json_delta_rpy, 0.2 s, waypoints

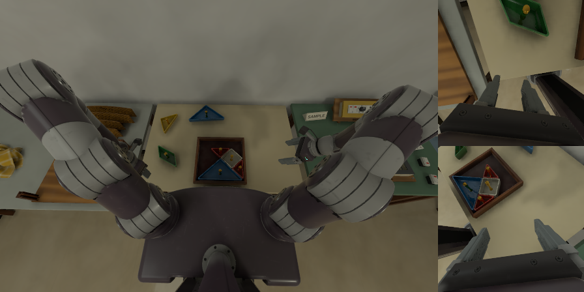R 342 -293 172, 26 51 -82, 89 -45 0, 94. L 246 350 129, 0 0 -100, -36 -93 0, 46. Base. Camera 6 1 832, 48 1 -88, 2 -100 0

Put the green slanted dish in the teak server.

{"right": {"position": {"x": 0.6, "y": 0.6, "z": -0.1}}, "left": {"position": {"x": 21.2, "y": 15.5, "z": -0.9}, "rotation": {"roll": 0.8, "pitch": 1.4, "yaw": 0.6}}, "base": {"forward": 0.1, "left": 0.0, "turn_left": 0.0}}
